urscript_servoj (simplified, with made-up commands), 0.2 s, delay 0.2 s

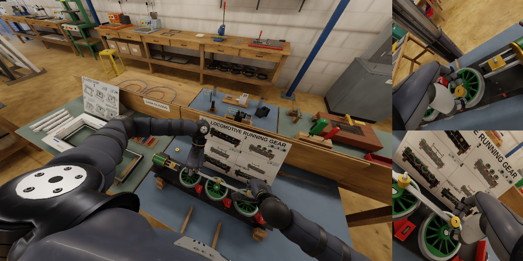R joints 33 41 -77 129 6 -83 72, 384 -94 159, 0 -1 -100, 99 16 0, 30, tips 14 24 125, 24 69 125, 6 70 126, -10 40 62, -22 40 56. L joints 57 41 -81 95 97 -96 -117, 377 187 159, 0 0 -100, 99 17 0, 30, tips 14 -24 124, 23 -69 125, 6 -70 125, -10 -40 61, -22 -40 56. Torso joints 901. Base. Camera 121 35 770, 60 30 -74, 45 -89 0
right: servoj([0.5828, 0.7191, -1.3355, 2.2469, 0.1133, -1.4405, 1.2551])
right: rq_move(174)
right: set_thumb([0.014, 0.024, 0.125])
right: set_index([0.024, 0.069, 0.125])
right: set_middle([0.006, 0.070, 0.126])
right: set_ring([-0.010, 0.040, 0.062])
right: set_little([-0.022, 0.040, 0.056])
left: servoj([0.9928, 0.7116, -1.4125, 1.6553, 1.6901, -1.6842, -2.0443])
left: rq_move(175)
left: set_thumb([0.014, -0.024, 0.124])
left: set_index([0.023, -0.069, 0.125])
left: set_middle([0.006, -0.070, 0.125])
left: set_ring([-0.010, -0.040, 0.061])
left: set_little([-0.022, -0.040, 0.056])
set_torso([0.901])
set_base([0.000, 0.000, 0.0000])

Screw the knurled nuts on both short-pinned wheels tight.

right: servoj([0.8659, 0.9110, -1.5242, 2.1528, 0.6387, -0.7953, 0.4726])
right: rq_move(173)
right: set_thumb([0.015, 0.024, 0.125])
right: set_middle([0.006, 0.070, 0.125])
right: set_ring([-0.010, 0.041, 0.065])
right: set_little([-0.021, 0.040, 0.058])
left: servoj([0.8554, 0.9242, -1.2854, 1.7811, 1.7527, -1.2705, -1.5083])
left: set_middle([0.006, -0.069, 0.125])
left: set_ring([-0.010, -0.040, 0.065])
left: set_little([-0.022, -0.040, 0.058])
set_torso([0.902])
set_base([0.000, 0.000, -0.0003])
